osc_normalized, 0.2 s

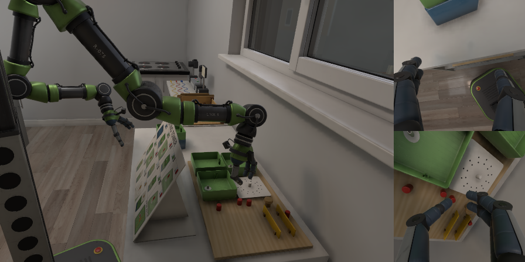R 570 -494 990, 26 0 -97, 95 16 26, 25, tips 0 -21 146, 12 20 147, -12 20 147. L 360 131 947, 51 -19 -84, -60 -77 -19, 126, tips 0 75 145, 12 -74 147, -12 -74 147. Base. Camera -21 -1022 1513, 53 74 -41, 83 -56 5

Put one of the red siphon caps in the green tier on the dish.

[-0.152, -0.060, -0.009, 0.063, 0.154, 0.164, 0.61, 0.000, 0.000, 0.000, 0.000, 0.000, 0.000, 0.000, 0.000, 0.000, 0.000, 0.000, 0.000, 0.000, 0.000, 0.000, -1.00, 0.000, 0.000, 0.000, 0.000, 0.000, 0.000, 0.000, 0.000, 0.000, 0.000, 0.000, 0.000]
